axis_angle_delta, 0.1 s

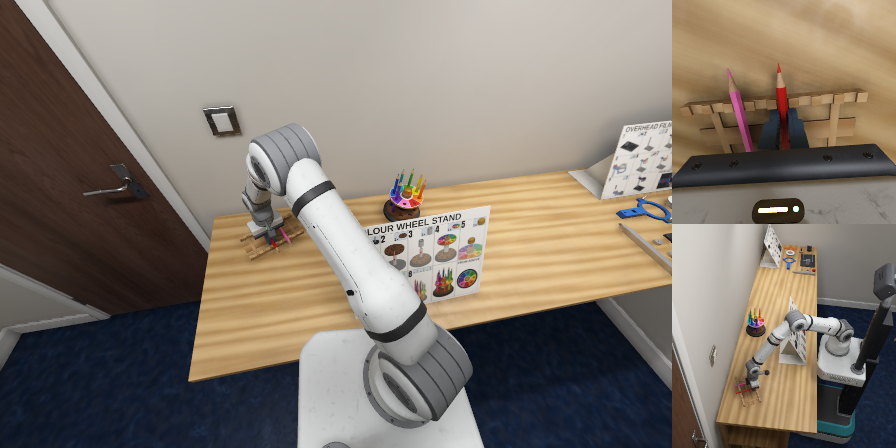R 541 348 24, 0 0 -100, -51 86 0, 10. Base. Camera -1 145 784, 62 -4 -78, -7 -100 0

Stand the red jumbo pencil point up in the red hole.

position: 0.0 0.0 1.1; rotation: -0.75 0.17 0.64 0.1; gripper: 0.0
base: 0.0 0.0 0.0
